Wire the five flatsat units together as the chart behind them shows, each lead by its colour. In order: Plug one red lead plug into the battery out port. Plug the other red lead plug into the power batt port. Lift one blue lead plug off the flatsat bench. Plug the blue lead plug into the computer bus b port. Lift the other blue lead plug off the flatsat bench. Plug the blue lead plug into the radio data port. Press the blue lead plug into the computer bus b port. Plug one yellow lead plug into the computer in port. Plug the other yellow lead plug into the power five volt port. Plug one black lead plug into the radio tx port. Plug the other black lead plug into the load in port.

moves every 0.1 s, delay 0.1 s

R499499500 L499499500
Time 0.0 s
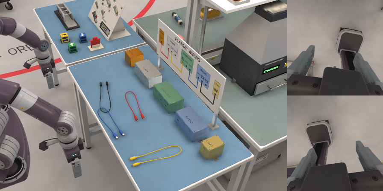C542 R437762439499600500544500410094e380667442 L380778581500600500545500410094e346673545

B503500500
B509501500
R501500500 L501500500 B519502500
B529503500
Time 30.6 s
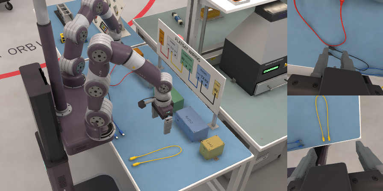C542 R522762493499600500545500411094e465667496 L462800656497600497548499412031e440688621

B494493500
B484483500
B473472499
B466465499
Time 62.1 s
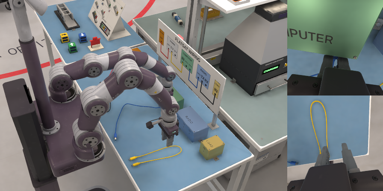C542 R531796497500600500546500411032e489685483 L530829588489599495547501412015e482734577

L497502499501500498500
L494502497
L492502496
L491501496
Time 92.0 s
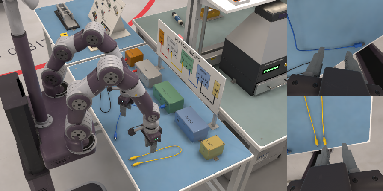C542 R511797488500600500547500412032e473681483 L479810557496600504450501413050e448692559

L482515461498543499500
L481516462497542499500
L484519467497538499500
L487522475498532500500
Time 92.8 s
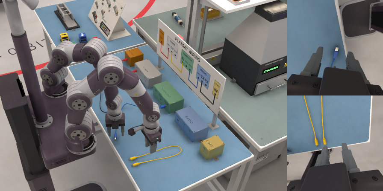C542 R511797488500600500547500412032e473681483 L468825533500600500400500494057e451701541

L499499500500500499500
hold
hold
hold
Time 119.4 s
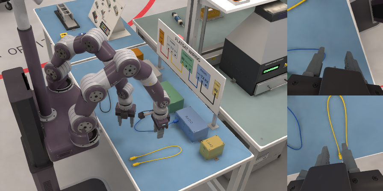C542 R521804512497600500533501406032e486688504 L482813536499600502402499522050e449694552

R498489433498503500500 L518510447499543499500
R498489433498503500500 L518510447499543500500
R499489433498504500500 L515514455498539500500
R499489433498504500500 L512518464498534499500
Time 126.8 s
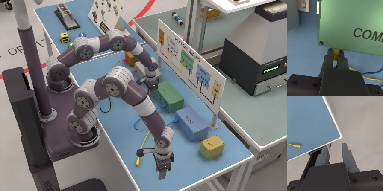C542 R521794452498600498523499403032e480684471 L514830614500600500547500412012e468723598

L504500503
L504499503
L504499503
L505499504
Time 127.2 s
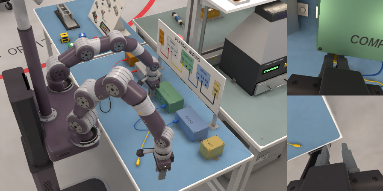C542 R521794452498600498523499403032e480684471 L516830615499600500547500412012e468725599

L506499504
L507499505
L508499506
L509499506
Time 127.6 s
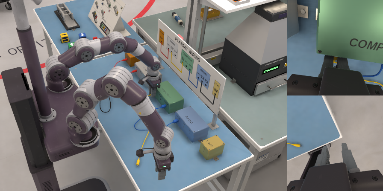C542 R521794452498600499523499403032e480684471 L517830615498600500547501412012e469727599

L509499506
L510499507
L512499508
L514499509
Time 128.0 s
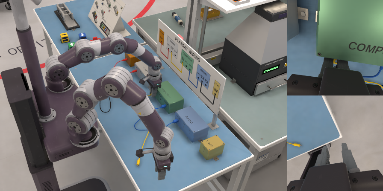C542 R520794452498600499523499403032e480684471 L518830615498600499547500412012e470729599

L514499510
L502502502500500500500
hold
hold
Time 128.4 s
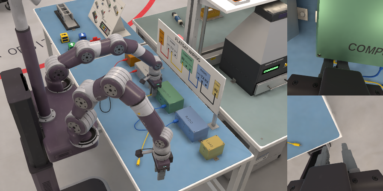C542 R520794452498600499523499403032e480684471 L518830616496600499547501412013e470730600

hold
hold
hold
L501501502
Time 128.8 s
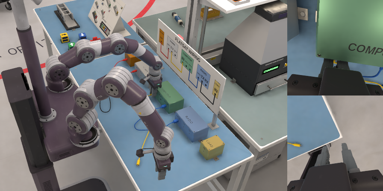C542 R521794452498600499523499403032e480684471 L518830616496600499547501412012e470729599

L500501501
L498501500
L496501499
hold
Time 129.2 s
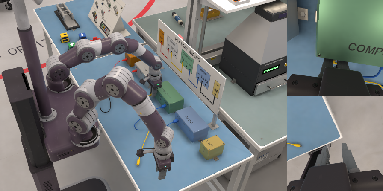C542 R521794452497600498523499403032e480684471 L518830616497600499547501412012e470728599

L495501499
hold
hold
L498499500500500500500
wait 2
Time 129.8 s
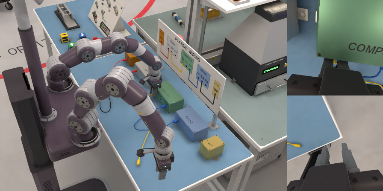C542 R521794452497600498523499403032e480684471 L518831616498600499547501412012e469727599

hold
L499499500
hold
hold
hold
L498499500500500500519
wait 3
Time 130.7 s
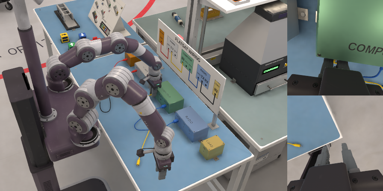C542 R521794452497600498523499403032e480684471 L518831616497600500547501412012e469727599

hold
hold
R498499499
R497501492500502499500 L498498500
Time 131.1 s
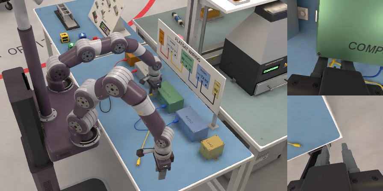C542 R521794452498600498523499403032e480684471 L518830615497600500547501412031e469727599

R495503483500505498500 L495496499499500500500
R493504477501506498500 L491486496499503500500
R493503477501506499500 L487475493500507500500
R495502486 L481469483500514500500
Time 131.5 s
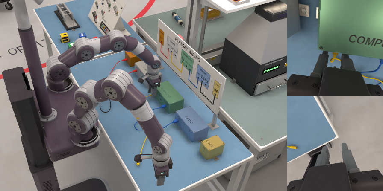C542 R519796445500600500516500401032e480685467 L515827614497600499544500410031e468724599

R497500495 L476470471499522501504
L479479457499529501500
L485489445499533500503
L490496438498533500500
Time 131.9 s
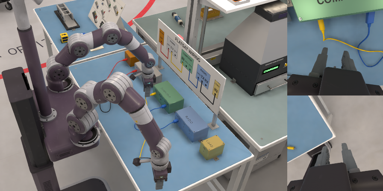C542 R519796442500600500515500401032e480686465 L507816600497600500511500401039e463709591

L492499434498534501503
L493501432498534501500
L493501432498534500503
R499499501500500499500 L493501433498534499500
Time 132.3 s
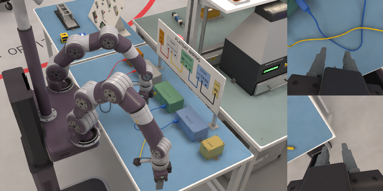C542 R519796442499600500515500401032e480686465 L504816572497600500462498408045e462705576

L493501433498534500503
L493501432498534500500
L493500432498533500503
L493500432498534500500
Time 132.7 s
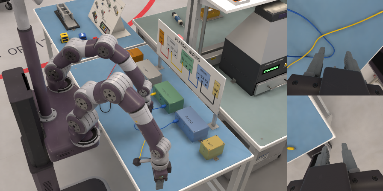C542 R519796442500600500515500401032e479686465 L502817544497600500422497437051e461706559

L493501433498534499504
L493501433497534499500
R498498501 L492502434498534500500
L493506443498530500500
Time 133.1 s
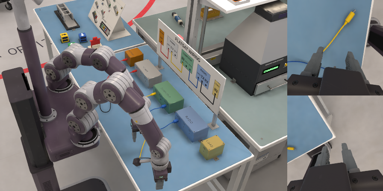C542 R519796442500600500515500401032e479686465 L499817515497600499402497482054e458710542

L494512455498526499500
L496514472498518499500
L497513487499510500500
L499508496499505500500
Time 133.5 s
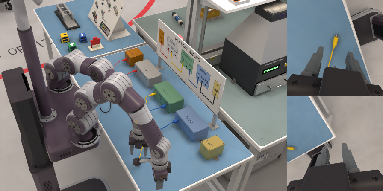C542 R519796442500600500515500401032e479685465 L497822499497600500401497515054e457718531

hold
hold
hold
L500501501500499499500
L501503501500499498500
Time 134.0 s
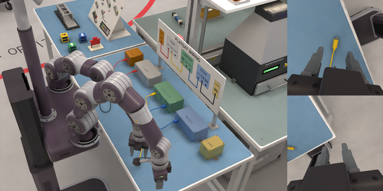C542 R519796442500600500515500401032e479685465 L497824499497600499402497518054e458720531

L502503501500500497500
L502503501500500497500
hold
L499500501
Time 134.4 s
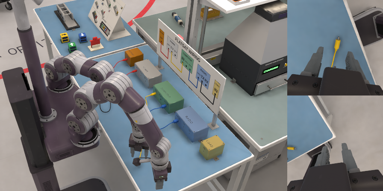C542 R519796442500600500515500401032e479685465 L499826499500600499401500517054e458721530

hold
hold
L497507501501500500477
L496516501
L495521501
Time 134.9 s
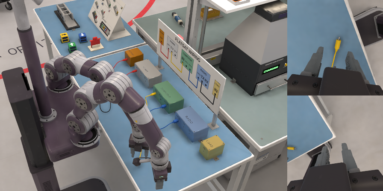C542 R519796442500600500515500401032e479685465 L498827499500600500401500517043e458722530

L495521501
L497518500
L499514500
L499508500
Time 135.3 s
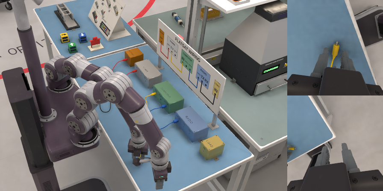C542 R519796442500600500515500401032e479685465 L497836499500600500401500517031e459728529

L499502500
hold
hold
L499499501
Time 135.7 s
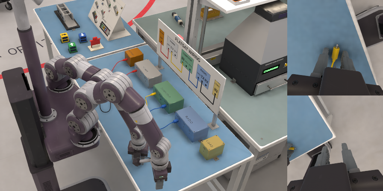C542 R519796442500600500515500401032e479685465 L497838499500600500401500517031e459730528

L499499501500499500468
hold
hold
hold
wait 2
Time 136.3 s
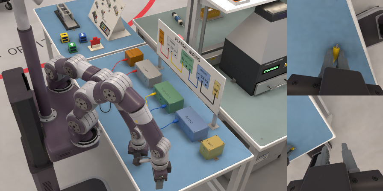C542 R519796442500600500515500401032e479685465 L497838499500600500401500516013e459730528

L499494500
L499488501
L499477503500495500500
L498467507500489500500
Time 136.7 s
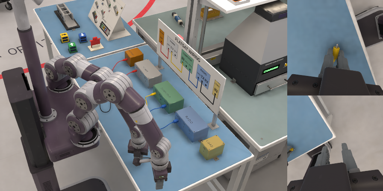C542 R519796442500600500515500401032e479685465 L497835499500600500401500515012e459728529

L498466519500482500500
L499472535500476500500
L499480550500473501500
L499487560500471501500
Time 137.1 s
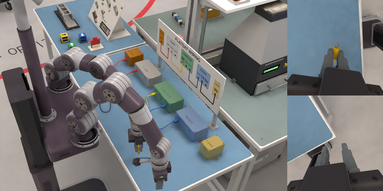C542 R519796442500600500515500401032e479685465 L497822509501600499401501486012e457715535

L499492564501470501500
L499494566501470501500
L499496567501470500500
L499498567501470500500
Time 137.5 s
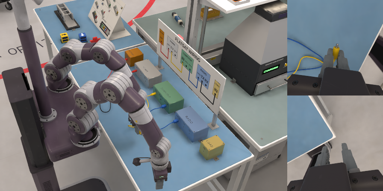C542 R519796442500600500515500401032e479685465 L497819536500600499416500446013e458706550

L499499567501470500500
L499499566501471500500
L498500566501470501500
L498500566501470501500
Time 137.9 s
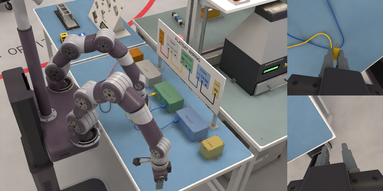C542 R519796442500600500515500401032e479685465 L498819564501600499447499415013e459703566

L498499567501470500500
L499499567501470500500
L499500567501470500500
L498500566501470500500
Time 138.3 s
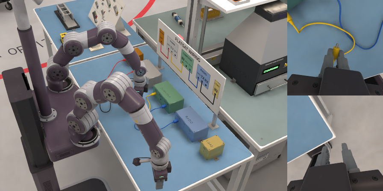C542 R519796442500600500515500401032e479685465 L498819591500600499488499401013e459704583

L498500566501470500500
L499501564501471500500
L501505556501475500500
L503509546501479500500
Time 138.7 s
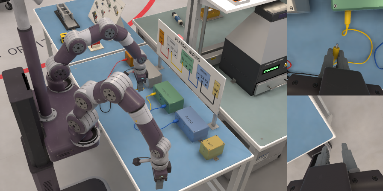C542 R519796442500600500515500401032e479685465 L499819618500600499530499405013e458707599

L503511530501486500500
L502509517501493500500
L500505507501497500500
hold
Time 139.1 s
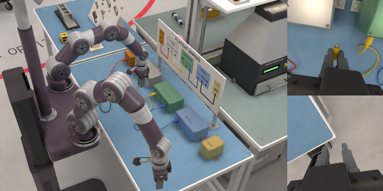C542 R519796442500600500515500401032e479685465 L500824629500600500546500411013e459714607

hold
hold
L497501506
L494503513
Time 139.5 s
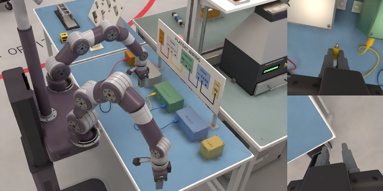C542 R519796442500600500515500401032e479685465 L500824629500600500547500412013e459715607

L489504521
L485506528
L483507531
L483507532
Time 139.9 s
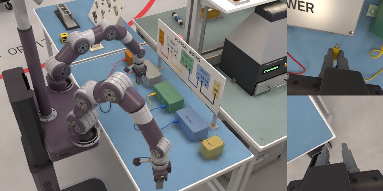C542 R519796442500600500515500401032e479685465 L496826639500600499547500412012e457717612

L484507532
L486507530
L493505524
L499502518
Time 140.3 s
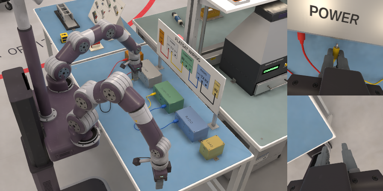C542 R519796442500600500515500401032e479685465 L490830652500600499547499412012e453722621

L503501510
L504500505
L503499502
hold
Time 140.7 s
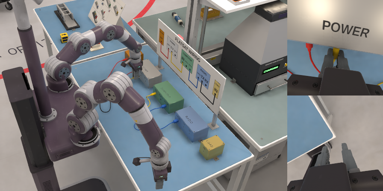C542 R519796442500600500515500401032e479685465 L492830656500600500547500412012e453725623

hold
hold
L500499500
L502499501
L504499501
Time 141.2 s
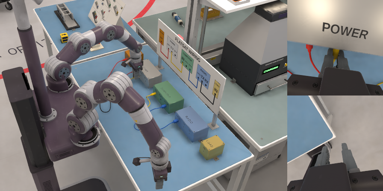C542 R519796442500600500515500401032e479685465 L492830656500600500547500412012e453725623

L504498502
L504498503
L504499503
L505500505
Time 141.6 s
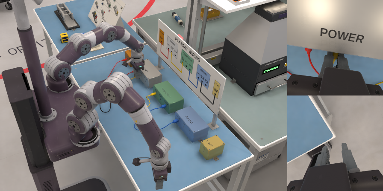C542 R519796442500600500515500401032e479685465 L494830656500600500547500412012e454727623

L506500505
L507500506
L508500506
L509500507
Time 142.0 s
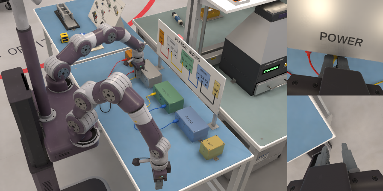C542 R518796442500600500515500401032e479686465 L495830657499600499547500412012e455729623

L509500507
L509500508
L511500509
L512500509
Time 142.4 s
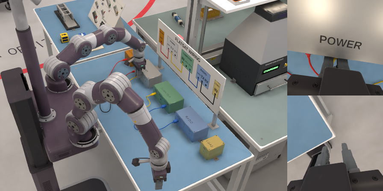C542 R518796442501600500515500401032e479686465 L496830657498600498547499412013e455731624

hold
L502502502500500500500
hold
hold
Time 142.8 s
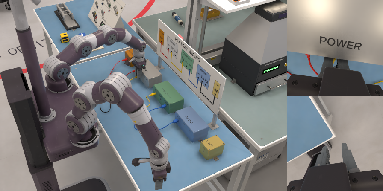C542 R518796442500600500515500401032e479686465 L496830657497600498547499412012e456732624

hold
hold
hold
L502502502
L501502501
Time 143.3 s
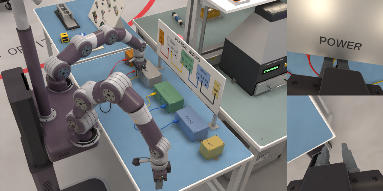C542 R519796442500600500515500401032e479686465 L496830657497600498547499412012e456731624

hold
L500502501
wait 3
L499502500
L498502500
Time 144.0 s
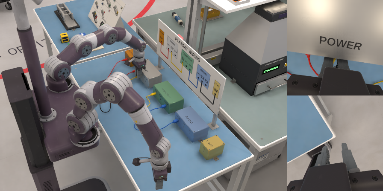C542 R519796442500600500515500401032e479686465 L496830657497600498547499412012e455730624

L496502499
hold
hold
hold
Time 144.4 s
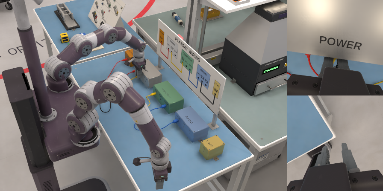C542 R519796442500600500515500401032e479686465 L496830657498600498547499412012e455729624

L498499500500500500500
hold
hold
hold
L499499500
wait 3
L498499500500500500519
hold
